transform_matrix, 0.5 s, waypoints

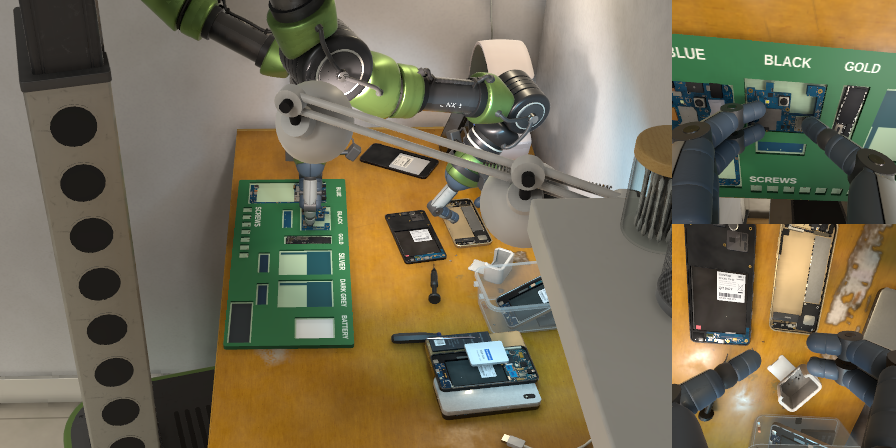R 484 -124 71, 10 20 -97, 98 13 13, 36, tips 0 -27 130, 12 26 130, -12 26 131. L 254 27 26, -2 -1 -100, -27 -96 1, 32, tips 0 25 145, 12 -25 147, -12 -25 146. Base. Camera -116 -1398 1054, 23 78 -58, 96 -28 0
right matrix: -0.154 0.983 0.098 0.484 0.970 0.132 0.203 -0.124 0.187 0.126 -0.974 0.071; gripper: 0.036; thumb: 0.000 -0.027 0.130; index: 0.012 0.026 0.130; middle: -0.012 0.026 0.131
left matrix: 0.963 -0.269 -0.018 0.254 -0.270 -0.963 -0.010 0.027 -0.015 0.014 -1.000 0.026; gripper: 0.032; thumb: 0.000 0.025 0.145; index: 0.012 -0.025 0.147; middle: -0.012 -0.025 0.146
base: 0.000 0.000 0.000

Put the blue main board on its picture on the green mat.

right matrix: -0.153 0.983 0.101 0.484 0.972 0.131 0.196 -0.124 0.179 0.128 -0.975 0.071; gripper: 0.037; thumb: 0.000 -0.027 0.129
left matrix: 0.963 -0.269 -0.016 0.254 -0.269 -0.963 -0.010 0.027 -0.013 0.014 -1.000 0.023; gripper: 0.018; thumb: 0.000 0.016 0.143; index: 0.012 -0.018 0.145; middle: -0.012 -0.019 0.144
